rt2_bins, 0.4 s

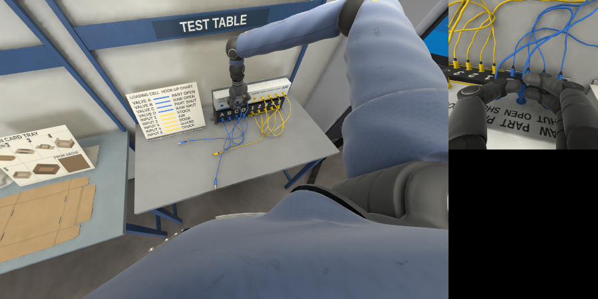R 823 -345 169, 4 -15 -99, -2 99 -15, 3, tips 0 -15 160, 15 9 161, -15 12 161. Base. Head -17 57. Camera 124 -28 845, 51 -16 -84, -29 -96 0

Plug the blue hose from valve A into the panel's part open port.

0 142 128 128 128 128 128 255 128 128 128 128 128 128 128 128 128 128 128 128 128 128
